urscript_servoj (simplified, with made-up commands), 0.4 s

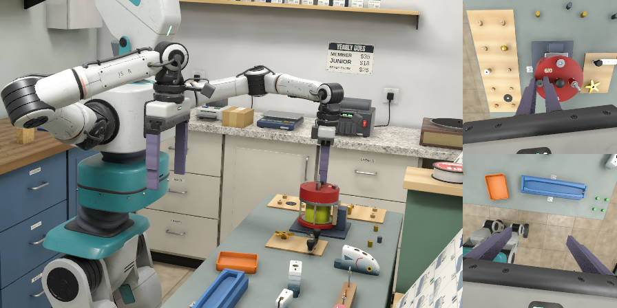R joints -23 109 54 118 121 -106 45, 320 -340 271, 0 0 -100, 0 -100 0, 128. L joints 106 42 -104 76 -78 90 -139, 548 291 140, 0 0 -100, 15 -99 0, 16. Torso joints 369. Base. Camera 877 -1585 654, -31 92 -23, 94 33 5
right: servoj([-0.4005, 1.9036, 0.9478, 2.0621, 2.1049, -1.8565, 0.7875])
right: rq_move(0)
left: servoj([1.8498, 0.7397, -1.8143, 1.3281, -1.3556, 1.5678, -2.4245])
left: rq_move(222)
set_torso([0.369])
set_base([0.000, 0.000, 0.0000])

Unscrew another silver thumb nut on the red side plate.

right: servoj([-0.4033, 1.8991, 0.9451, 2.0671, 2.0998, -1.8528, 0.7875])
left: servoj([1.8760, 0.7240, -1.8653, 1.3184, -1.3269, 1.5481, -1.5003])
left: rq_move(240)
set_torso([0.371])
set_base([0.000, 0.000, 0.0001])
